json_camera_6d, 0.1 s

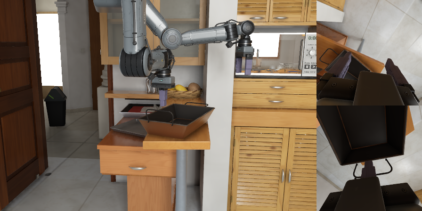R 23 -10 1364, 0 98 21, 89 10 -45, 0. L 421 -169 1492, 0 98 20, 16 20 -97, 94. Base. Camera 597, 0 -98 -20
{"right": {"position": [0.023, -0.010, 1.364], "rotation": [0.464, -0.184, 0.867, 0.886, 0.095, -0.454], "gripper": 0.000}, "left": {"position": [0.421, -0.169, 1.492], "rotation": [0.986, -0.032, 0.161, 0.164, 0.200, -0.966], "gripper": 0.094}, "base": [0.000, 0.000, 0.000]}

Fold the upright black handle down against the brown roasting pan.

{"right": {"position": [0.012, 0.009, 1.344], "rotation": [0.464, -0.181, 0.867, 0.886, 0.095, -0.454], "gripper": 0.000}, "left": {"position": [0.421, -0.169, 1.492], "rotation": [0.986, -0.032, 0.161, 0.164, 0.200, -0.966], "gripper": 0.094}, "base": [0.000, 0.000, 0.000]}
